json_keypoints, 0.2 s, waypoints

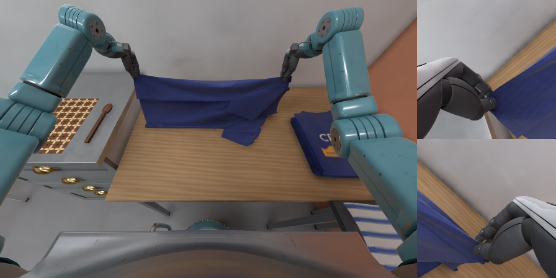R 673 -307 1044, 0 0 -100, 100 -1 0, 1, tips 15 32 125, 21 48 125, 3 48 125. L 674 300 1042, -1 0 -100, -100 0 1, 0, tips 17 -46 122, 21 -58 126, 3 -50 123. Base. Head 0 55. Camera 137 0 1361, 57 0 -82, 0 -100 0
{"right": {"points": [672.4, -307.3, 1164.2, 661.9, -307.4, 1044.2, 683.1, -307.5, 1044.2], "thumb": [14.7, 32.0, 124.7], "index": [21.0, 48.2, 125.0], "middle": [2.9, 48.3, 125.4]}, "left": {"points": [675.4, 299.3, 1162.1, 664.3, 299.7, 1042.2, 684.3, 299.7, 1042.0], "thumb": [17.0, -45.8, 121.6], "index": [20.6, -58.0, 125.9], "middle": [3.4, -50.3, 123.4]}, "base": [0.0, 0.0, 0.000], "head": [0.001, 0.959]}

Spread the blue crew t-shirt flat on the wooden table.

{"right": {"points": [674.4, -308.3, 1165.2, 664.5, -308.4, 1045.2, 684.5, -308.5, 1045.2], "thumb": [19.9, 71.1, 105.8], "index": [17.9, 23.1, 110.9], "middle": [5.6, 35.5, 118.0]}, "left": {"points": [677.3, 300.3, 1164.1, 666.3, 300.7, 1044.2, 686.3, 300.7, 1044.0], "thumb": [19.8, -72.1, 107.1], "index": [19.5, -31.0, 112.8], "middle": [5.1, -42.4, 119.2]}}
